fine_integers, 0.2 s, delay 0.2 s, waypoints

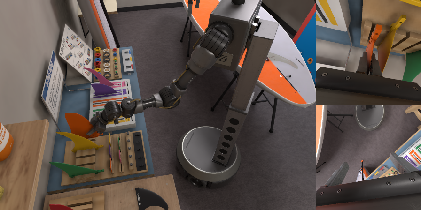R 303 -95 507, 0 0 -100, 0 100 0, 110. L 560 679 98, 57 43 -70, -60 80 0, 8. Base. Camera -126 1166 1105, 32 -60 -73, -89 -46 -1
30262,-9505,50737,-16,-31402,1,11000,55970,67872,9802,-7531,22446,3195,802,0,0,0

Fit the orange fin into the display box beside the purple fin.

30213,-9654,50744,-16,-31411,-17,11000,52649,65060,11671,-7536,22535,3223,0,13,0,-7
